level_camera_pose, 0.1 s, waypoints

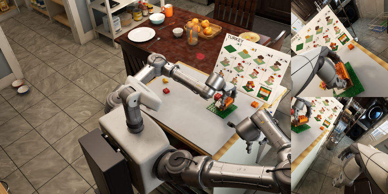R 373 1135 865, 0 100 0, 80 0 60, 74, tips 11 6 134, 25 96 135, 7 96 135, -11 43 71. L 331 1195 1232, 0 100 2, -76 1 -65, 59, tips 12 -11 133, 26 -86 135, 7 -86 135, -11 -47 60. Base. Camera 1291, -8 67 74, 99 11 0
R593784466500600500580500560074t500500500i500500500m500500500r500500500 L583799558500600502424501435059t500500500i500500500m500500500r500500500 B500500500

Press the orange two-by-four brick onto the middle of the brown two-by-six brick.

R593784466500600500580500560076m500499500r500501499 L583798558500600502424501435062t500502500r500501500 B500499500
